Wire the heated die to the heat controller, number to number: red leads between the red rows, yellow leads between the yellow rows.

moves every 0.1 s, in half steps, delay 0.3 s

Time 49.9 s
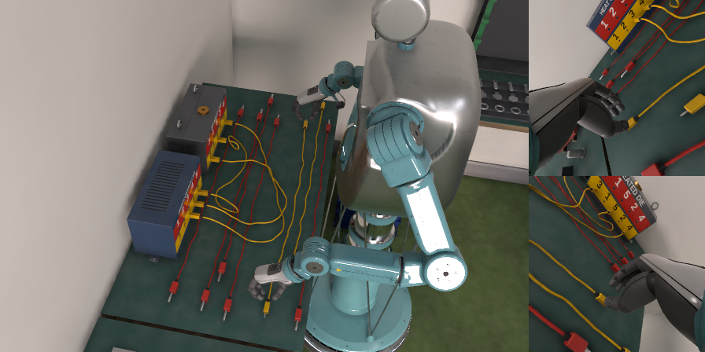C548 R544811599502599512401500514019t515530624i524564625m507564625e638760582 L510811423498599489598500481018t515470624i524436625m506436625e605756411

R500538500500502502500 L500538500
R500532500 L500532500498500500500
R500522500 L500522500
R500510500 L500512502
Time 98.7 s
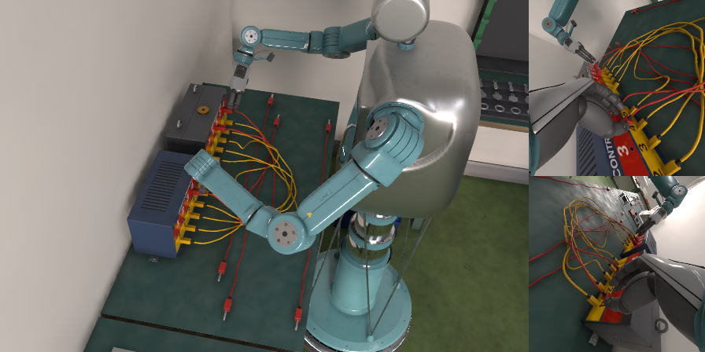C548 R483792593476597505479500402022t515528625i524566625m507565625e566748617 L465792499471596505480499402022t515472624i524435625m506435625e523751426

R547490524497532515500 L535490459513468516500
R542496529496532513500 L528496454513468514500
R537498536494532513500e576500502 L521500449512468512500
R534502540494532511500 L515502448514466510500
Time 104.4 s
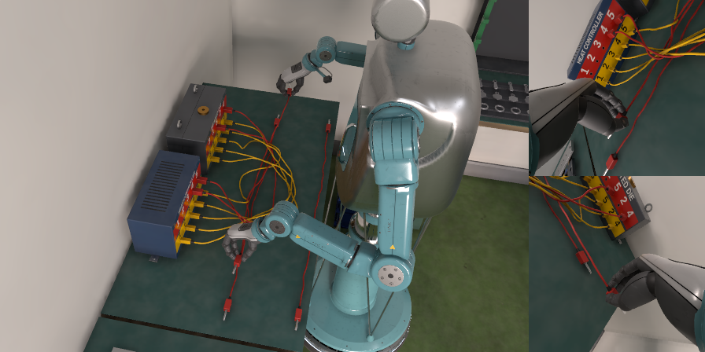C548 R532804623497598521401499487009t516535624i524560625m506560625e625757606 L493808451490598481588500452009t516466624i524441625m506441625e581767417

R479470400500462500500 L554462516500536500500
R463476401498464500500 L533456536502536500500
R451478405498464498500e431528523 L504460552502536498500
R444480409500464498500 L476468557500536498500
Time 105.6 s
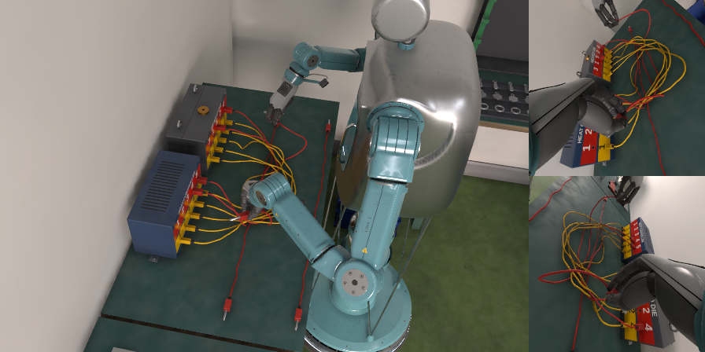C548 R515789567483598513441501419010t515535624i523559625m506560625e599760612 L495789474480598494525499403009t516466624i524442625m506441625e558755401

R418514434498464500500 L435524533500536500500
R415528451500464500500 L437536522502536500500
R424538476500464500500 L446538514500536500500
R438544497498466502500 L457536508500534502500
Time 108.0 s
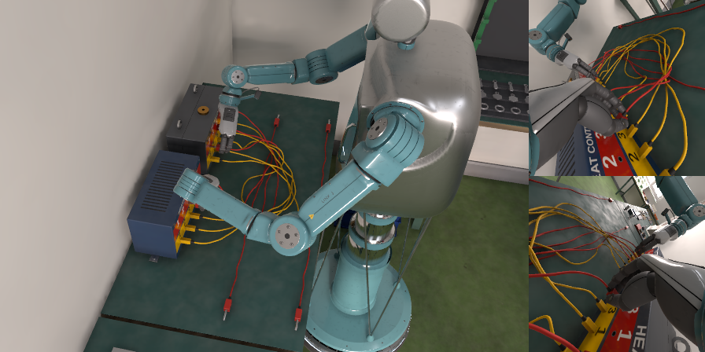C548 R476800547479598501497500400010t515534624i523559625m507560625e551755592 L465799488481598507465500406010t515466624i524442625m507441625e523751428

R480498504m499484492 L480498504
R475498507500500502500t504533484i496485494 L476498503t503469485i496516493m499516492
R472498512501502504500t505537480i495482492m499482490 L469498500501498504500t503466482i495518492m498518491
R472500512t506540477i495480491m500479489 L467498500t504462479i495520491m497520490
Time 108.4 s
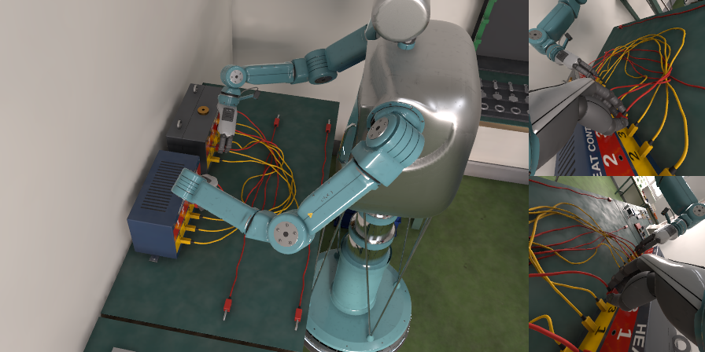C548 R475800547480598501496500400008t515536624i525558625m506560625e550754592 L464800488483598507465500406008t516465624i525443625m507441625e522751429

R466498515501504506500t506541475i496478489m500478488 L465496500t504459476i496523489m495522488
R460496516i499477489 L461498499499496504500
R463498511 L455498500m499523487
R473498509 L470500502501496504500i497524489m500524487
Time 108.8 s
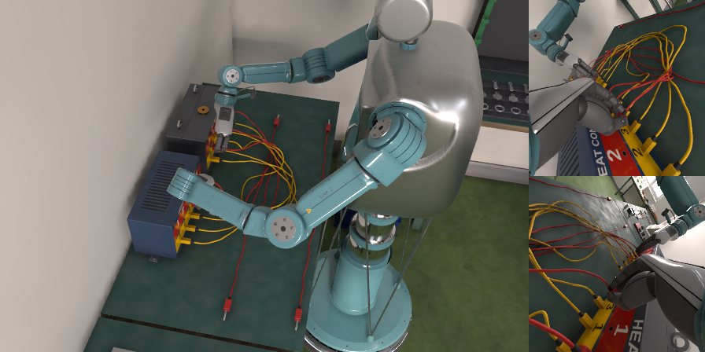C548 R473800548480598501496500400007t513538623i519560625m503561625e547752590 L462799489483598507464500407007t516463623i520441625m507440625e519749431

R475498509
R477498508501504504500 L482498499500498502500
R483498505500504502500 L488500500
R487498505 L492500501
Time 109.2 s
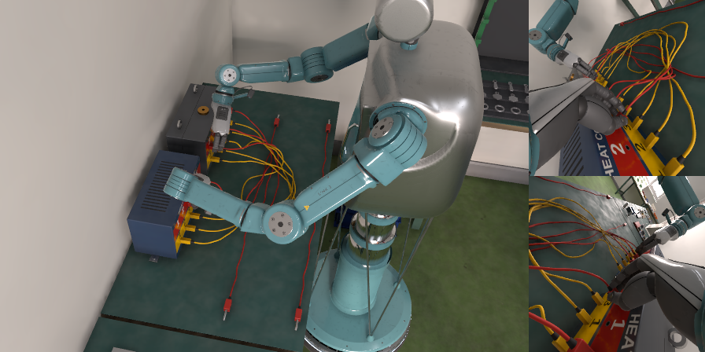C548 R471800549480598501496500400007t514539623i521560625m506562625e545751589 L459799489482598507465500406007t517463623i524441625m506440626e518748433

R490498502500502502500 L496500501500498500500
R490498502 L496500501t505459476i495524489m499524487
R490498502
hold
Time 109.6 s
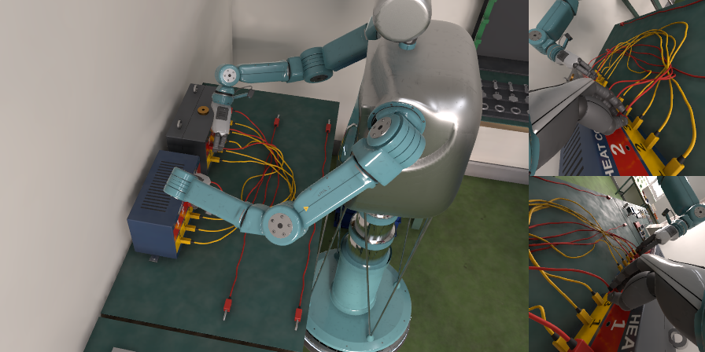C548 R471800549480598501496500400007t514538623i520560625m506561625e546751590 L459799489482598507465500406007t517463623i524442625m506440626e518748433

hold
Rt506532483i500481492m499482491 Li494524489m498524487
Rt502512496i501494498m500493498 Lt502468485i495517493m498518491
Rt500499500i499500500m501500500 Lt499490496i498503498m499505497
Ri499501500m501501500 Lt499506500i500494499m501495499
Rt499499500i499502500m500502500 Lt499508501i501492500m502494500
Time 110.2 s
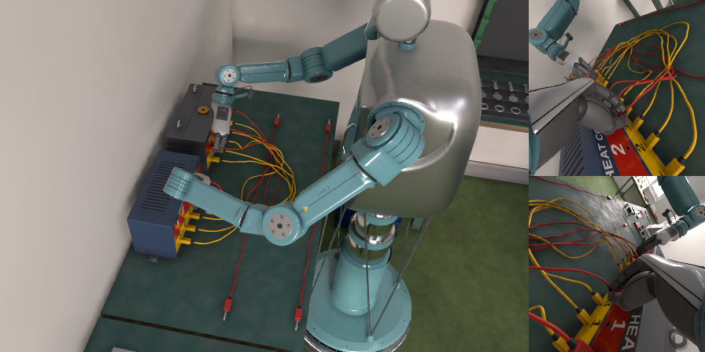C548 R471800549480598501497500400007t514538623i520559625m505561625e546751590 L459799489482598507465500406007t517463624i525442626m507441626e518748433

Rt500498500i499502500 Lt499509501i501493500m501495500
Rt500494500i499505500m500504499 Li500495500
Rt501493500i500507500 Lt500502500i500499500m500499500
Ri501506500 Lt500499500i500501500m500501500
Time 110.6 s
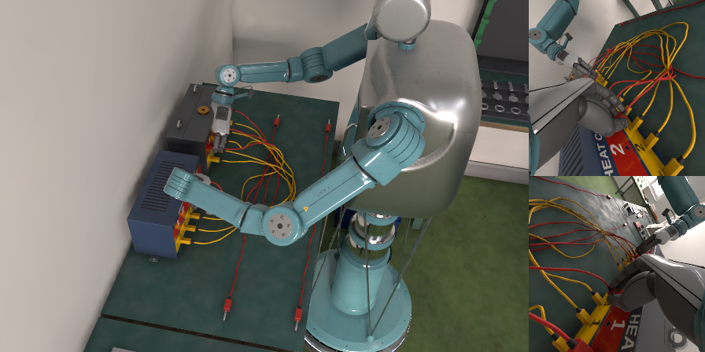C548 R471800549480598501496500400012t514536624i521561625m506564626e546751590 L459799489482598507465500406015t516467624i524437625m506436625e518748433

Rt501497501i502503500m501499500
Ri502499500
Ri502496500 L502500500
R502500500i501496500m500499500 L502498500
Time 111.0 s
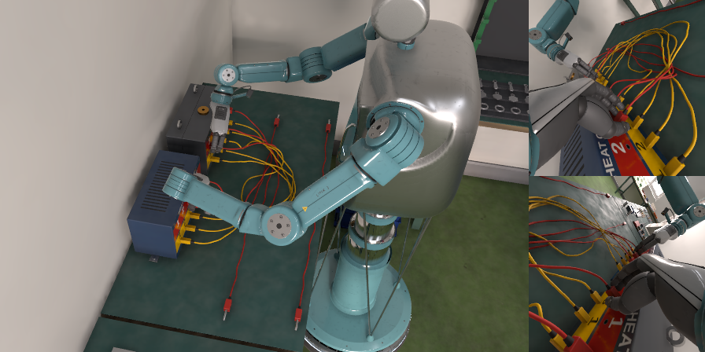C548 R470800549480598501496500400023t514529624i521568625m506568625e545751590 L459799489482598507465500406023t515473624i524434625m506434626e518748433

R506492499500502500500 L506490499500498502500
R512480498500506502500 L510480498500494502500
R518466497501516506500 L517468495501486506500
R524458497501524508500 L525458493501476508500
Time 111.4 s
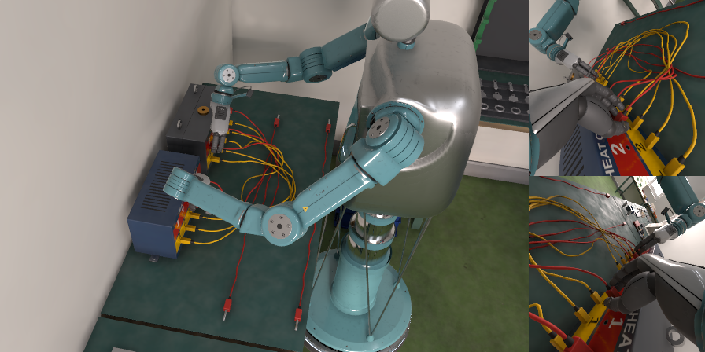C548 R470800549480598501496500400023t515528625i524566625m507566625e546751590 L459799489482598507465500406022t515472624i524435625m506435626e518748432

R537454501500530510500 L534454485504470509500
R550454507500534512500 L542456476504466511500
R558466517498536513500 L546468463504464511500
R560480527498534513500 L546480453506464511500
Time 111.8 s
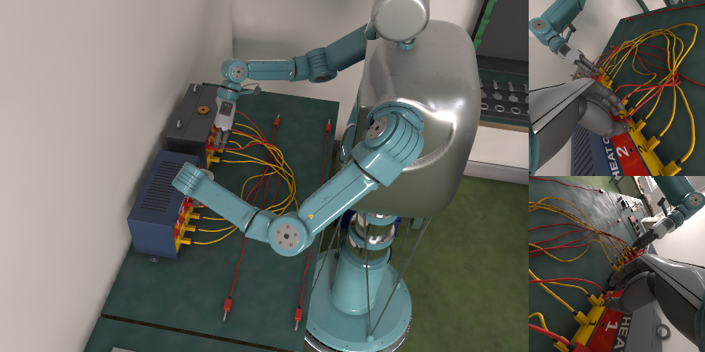C548 R473793548476597504485501401022t515528625i524565625m507566625e551754594 L462793488478597505475499403022t515472624i524435625m506435626e523751425

R557492540498534511500e586526522 L538492442508464509500
R550498549496536509500 L530498435507464507500
R545502555496536509500 L524500432507466507500
R543502557495536507500 L520500433507466507500e573494458
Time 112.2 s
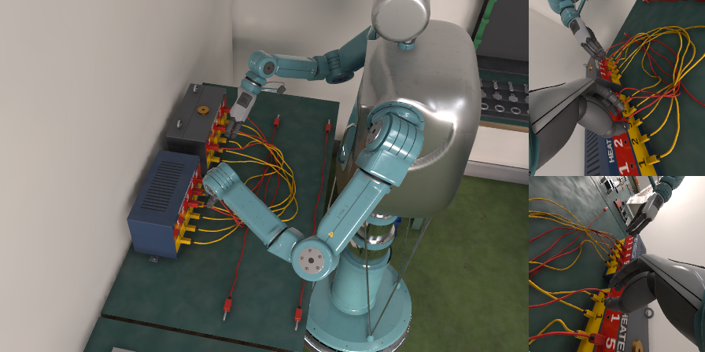C548 R485786552469595511460498408022t515528625i524565625m507566625e567760601 L471786480469595501502502400022t515472624i524435625m506435626e537753411

R541502557495536505500 L517502432507464505500e571496468
R540504560495536505500 L515504430506462501500
R538506560494536503500 L513506430506462499500
R536506560494536501500 L511508431506464499500
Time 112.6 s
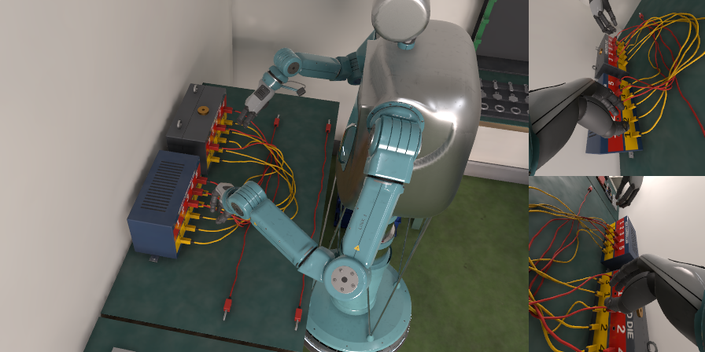C548 R495785564467593516438491422022t515528625i524565625m507566625e586764605 L477785466464593498527509404022t515472624i524435625m506435626e553752399

R536510560494536499500 L511510431506464499500
R536514558493538497500 L511514431506462497500
R535518556493538495500 L512520433505462493500
R533526555495536495500e543506471 L510528437502464491500
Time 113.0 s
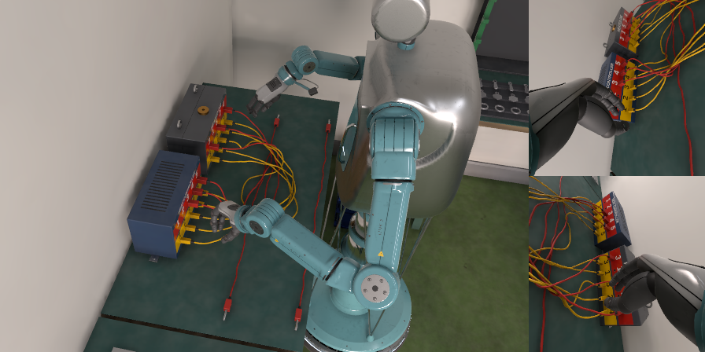C548 R504786577469593520420486442022t515528625i524565625m507566625e601764606 L480786451465593493552513416022t515472624i524435625m506435626e567750394

R528538552495536493500e536510463 L508538444502464491500
R525548544494536491500 L507548450502464491500
R519556535494536491500 L505558460502464489500e521538547
R513562528496536491500 L505562471500464488500
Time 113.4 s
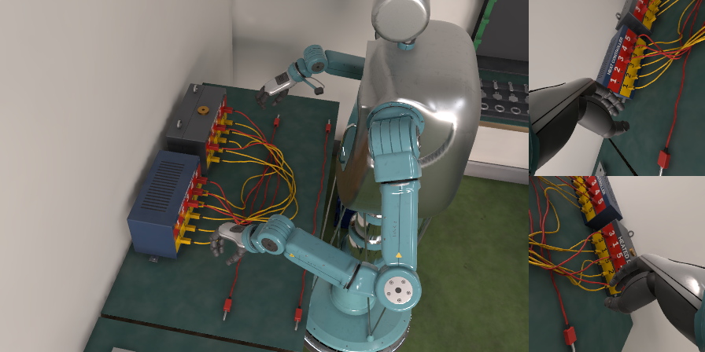C548 R511790589478595523407486467022t515528625i524565625m507566625e612764602 L482790436472595488574514434022t515472624i524435625m506435626e578752395

R510558522496534489500 L502558479500464488500
R507548515496534489500 L501550484498466488500
R504536509498532490500 L498536488498470490500
R501524506499526492500 L499522492499474492500
